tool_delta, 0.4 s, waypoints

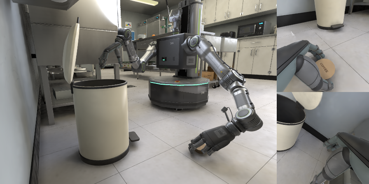R -178 28 1010, 0 100 0, -84 0 -54, 114, tips 18 -13 147, 25 124 148, 5 125 149, -15 125 145, -33 123 122. L 294 420 643, -22 86 45, 93 5 35, 82, tips 18 -6 148, 28 -105 149, 8 -107 149, -12 -48 79, -26 -46 71. Camera 440, 0 21 98, 100 2 0

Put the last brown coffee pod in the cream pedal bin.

R500500500 L500500500500500500468t499483500i500517500m500518500r500500499l500500500
